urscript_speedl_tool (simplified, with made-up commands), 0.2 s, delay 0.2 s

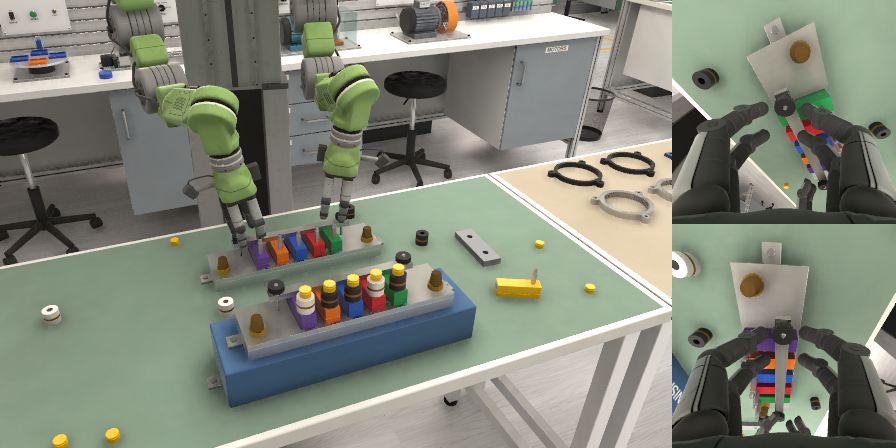R -174 599 957, 14 99 7, -43 0 90, 34, tips 19 -25 147, 18 25 146, -18 25 147, -18 -25 147. L -4 589 1030, -15 99 1, -6 0 -100, 35, tips 19 26 146, 18 -25 147, -18 -25 147, -18 25 147. Base. Camera 680, 0 52 85, 100 0 0

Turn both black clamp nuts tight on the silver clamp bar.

right: speedl(in_tool([0.000, 0.000, 0.000, 0.00, 0.00, 0.00]), a=5)
right: rq_move(186)
right: set_thumb([0.000, 0.000, 0.000])
right: set_index([0.000, 0.000, 0.000])
right: set_middle([0.000, 0.000, 0.000])
right: set_ring([0.000, 0.000, 0.000])
left: speedl(in_tool([0.005, 0.035, -0.009, -0.33, -0.02, -2.03]), a=5)
left: rq_move(185)
left: set_thumb([0.000, 0.000, 0.000])
left: set_index([0.000, 0.000, 0.000])
left: set_middle([0.000, 0.000, 0.000])
left: set_ring([0.000, 0.000, 0.000])
set_base([0.000, 0.000, 0.00])
